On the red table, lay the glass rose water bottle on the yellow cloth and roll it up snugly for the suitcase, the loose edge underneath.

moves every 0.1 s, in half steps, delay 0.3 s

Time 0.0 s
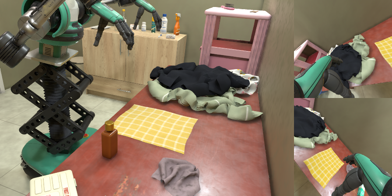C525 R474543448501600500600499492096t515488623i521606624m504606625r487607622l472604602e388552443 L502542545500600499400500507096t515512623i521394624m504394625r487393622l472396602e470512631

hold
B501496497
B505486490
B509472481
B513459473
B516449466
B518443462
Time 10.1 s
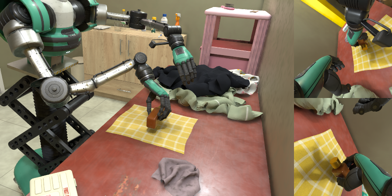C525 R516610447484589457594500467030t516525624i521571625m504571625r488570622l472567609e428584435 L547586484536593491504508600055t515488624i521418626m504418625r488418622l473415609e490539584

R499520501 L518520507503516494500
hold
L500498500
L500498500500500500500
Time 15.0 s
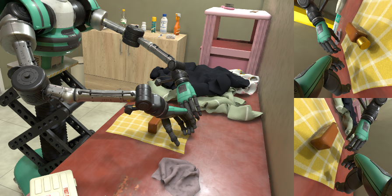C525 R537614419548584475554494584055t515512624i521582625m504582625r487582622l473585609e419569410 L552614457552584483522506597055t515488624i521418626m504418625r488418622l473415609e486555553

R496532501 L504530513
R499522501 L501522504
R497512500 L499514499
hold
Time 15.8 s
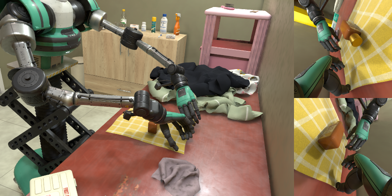C525 R536619419549584474554494584055t513512624i521582625m504582625r487582622l473585609e419571412 L553619459552584483522506597056t514489624i521419625m504418625r488418622l473415609e484558552

R500506500t502506500i500497500r500494500l500494500 L500504500t502494500i500503500r500506500l500506500
R501506501t502511500i500494500m500497500 L499504499t502488499i500506499m500503499
R501506504t503516498i500492499m500496499l500496500 L499504496t502484498i500508499m500504499r500504500l500504500
R501506504501500499500t503514498i500491499m500496499r500497500l500497500 L499504496t502486498i500508499m500504499r500503500l500503500
R500506503t502511498i500491499m500495499r500496500l500496500 L497504497t502489499i500508500m500505500r500504500l500504500
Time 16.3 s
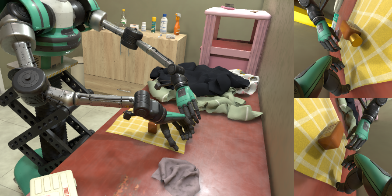C525 R536619419549584475554494584050t513515624i520581625m504580625r487578622l473579609e419571412 L553619459552584483522506597050t514485624i520420625m504420625r488422622l473421609e484558552

R500504503t502507499i501492500m500495500r500495500l500495500 L499504499497500500500i501507500m500505500r500505500l500505500
R500504503t501505500m500495500r500495500l500495500 L499504499t500509502i501499501m500501501r500499500l500499500
R500504503501500501500t500502500r500496500l500496500 Lt499510502i501499501m500501501r500499500l500499500
R500506503t499489503i501501501m500500501r500502500l500502500 L499504499r500499500l500499500
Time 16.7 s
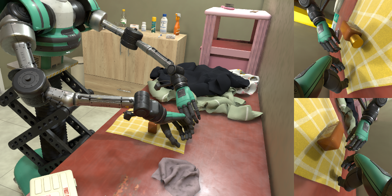C525 R536619420550583475554493584028t515530622i520573625m504574624r487573622l473575609e419572412 L552619457552584482522507597028t516470622i520428625m504426624r488427622l473425609e484558552

R500506503t499490502i501501501m500500501r500501500l500502500 L497504497t500504501i501501500m500502500r500503500l500502500
R500506506500500500500 L497504497t501498500i500502500r500507500l500506500
Rt501497501i501500500m500497500r500498500l500498500 L497506497499500501500t502491499i500505499m500502499l500506500
R500506506503498500500t501502500i500499500m500499500r500494500l500494500 L497506497t502485497i500507498m500503499
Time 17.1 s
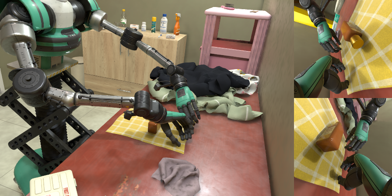C525 R536619421550583476554492584029t514527624i521570625m504572625r487572622l472574609e419572412 L552619457552583482522508597035t514478624i521428626m504427625r488427622l473425609e484558552

Rt502508499i500497499m500499499l500494500 L497504497499500501500t502486497i500507498m500504499r500502500l500503500
R501506504t503514497i500494499m500498499 L497504497i500506499r500502500
R501506504501500499500t503514497i500493499m500497499r500498500l500498500 L497502497499500501500t501496499m500503500r500502500l500503500
R500504506 L497502497t500497500i500504500r500503500
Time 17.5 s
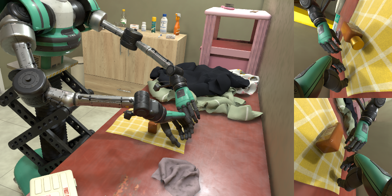C525 R536619421550583477554491584029t513525624i521568625m504570625r487567622l472569609e419572412 L551619456552584481522509597018t515465622i520434624m504430624r488433622l472431609e484559551

R498504504503500500500t501505499i500495499m500497500r500498500l500498500 L497502497497500500500m500503500l500503500
R500504503t501503500i500496499m500497500r500497500l500497500 Lt500497500i501503500r500503500
R500504503503500500500t500499501i501498500m500498500l500497500 L499502499497500500500t500497500i501503500m500503500r500503500l500503500
R500504503t500502500i501496500m500498500r500497500l500497500 L497502497i500503500m500503500l500503500
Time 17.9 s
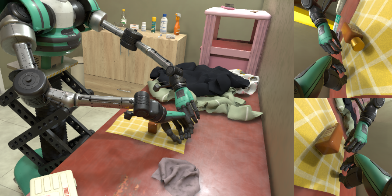C525 R537619423551583478554489584011t516539621i520563624m504567624r487565622l472567609e418573413 L551620455551583479521511597010t516461621i520438624m504433624r488436622l472434609e484559552

R498504504t500499500i501498500 L497504497499500501500t500497500i500503500m500503500r500503500l500503500
R500504506500500500500t500503499i500497499m500497500r500498500l500498500 L497504497t500497499i500503499m500503499r500503500l500503500
Rt500504499i500497499r500498500l500498500 L497502497t500497499i500503500m500503500r500503500l500503500
R500504503 Lt500497499i500503500
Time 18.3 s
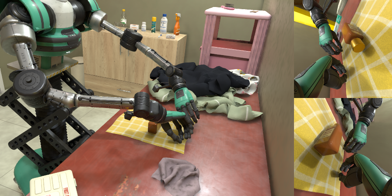C525 R537619423552583479554487583007t516540621i521559624m504564624r487561622l472563609e419573413 L550619455551583478521513597003t516458621i520442624m504437624r488439622l472437609e483560552

R499504501i500498500m500498500
Rt500502500i500498500r500499500l500499500 Li500502500m500502500r500502500l500502500
Rt500500501r500498500l500498500 Lt500500501m500501500
Rt500502500i500497500m500499500 Lt501497499i500503499m500502499r500502500
